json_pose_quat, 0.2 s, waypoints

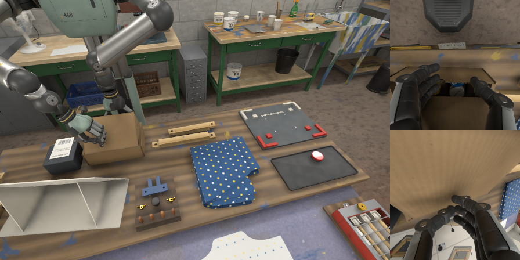R 577 -1 132, 4 42 -91, 7 90 42, 0, tips 0 -8 145, 23 2 146, 0 6 147, -23 2 146. L 427 68 97, 0 0 -100, 9 100 0, 59, tips 0 39 145, 23 -38 147, 0 -37 147, -23 -39 147. Base. Camera 1187 265 717, -69 16 -71, 24 97 -1
{"right": {"position": [0.577, -0.001, 0.132], "rotation": [0.010, 0.039, 0.976, 0.214], "gripper": 0.000, "thumb": [0.000, -0.008, 0.145], "index": [0.023, 0.002, 0.146], "middle": [0.000, 0.006, 0.147], "ring": [-0.023, 0.002, 0.146]}, "left": {"position": [0.427, 0.068, 0.097], "rotation": [0.002, 0.043, 0.999, 0.000], "gripper": 0.059, "thumb": [0.000, 0.039, 0.145], "index": [0.023, -0.038, 0.147], "middle": [0.000, -0.037, 0.147], "ring": [-0.023, -0.039, 0.147]}, "base": [0.000, 0.000, 0.000]}

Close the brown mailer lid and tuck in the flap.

{"right": {"position": [0.550, 0.001, 0.150], "rotation": [0.007, 0.038, 0.976, 0.214], "thumb": [0.000, -0.006, 0.144], "middle": [0.000, 0.003, 0.146]}, "left": {"position": [0.428, 0.068, 0.097], "rotation": [0.001, 0.041, 0.999, 0.000], "middle": [0.000, -0.038, 0.147]}}
